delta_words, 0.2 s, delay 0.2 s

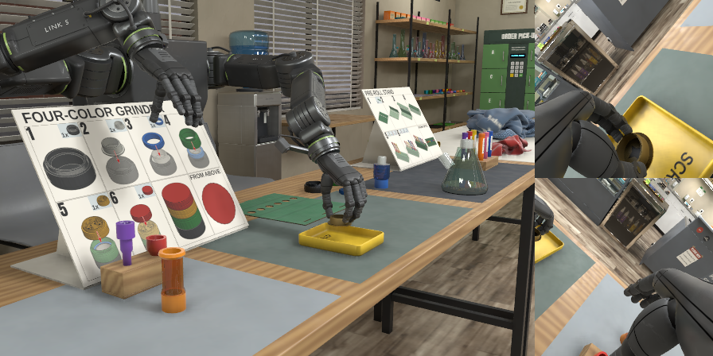R -152 72 939, 0 100 0, 82 0 -57, 81, tips 13 -10 103, 18 89 104, 3 89 105, -11 90 102, -24 88 86. L 135 264 1041, 0 100 0, -66 0 75, 31, tips 13 -16 105, 18 -60 105, 3 -60 106, -10 -54 102, -23 -55 92. Base. Camera 319, 0 18 98, 100 0 0

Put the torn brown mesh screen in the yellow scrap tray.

R right 2 up 1 away 2 tipaway 0 L right 1 away 1 tipaway 0 close 15t500490499i500505499m500505499l500499500 B501484500
